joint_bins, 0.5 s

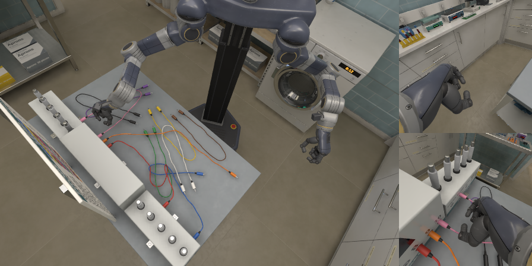R joints 68 60 -73 89 20 -103 123, 492 -493 78, 39 -4 -92, -36 -93 -11, 10, tips 17 29 106, 18 64 108, 7 44 74, -10 41 66, -21 39 59. L joints 101 64 -81 113 59 -65 51, 443 399 131, 24 -35 -91, -82 -57 0, 9, tips 17 -30 106, 18 -65 108, 7 -43 74, -10 -40 66, -21 -39 60. Torso joints 580. Base. Camera 920 -46 982, -48 -2 -88, -22 97 10

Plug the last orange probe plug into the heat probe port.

107 118 106 173 123 121 128 27 128 128 128 128 128 128 128 128 128 128 128 128 128 128 128 128 128 128 128 128 128 128 25 128 128 128 128 128 128 128 128 128 128 128 128 128 128 128 128 128 128 128
